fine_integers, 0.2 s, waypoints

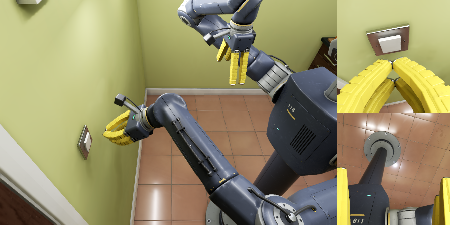R 311 -191 1403, 0 0 -100, -19 -98 0, 110. L 746 -139 1292, 74 -34 -57, -42 -91 0, 0. Camera 700 323 1850, -22 -65 -73, -95 31 0
31120,-19088,140271,31275,-2956,3,11011,74609,-13896,129209,25615,-5576,13353,0

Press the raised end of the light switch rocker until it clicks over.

31148,-19105,140263,31276,-2955,0,11014,76157,-14729,127181,25691,-5557,13228,0
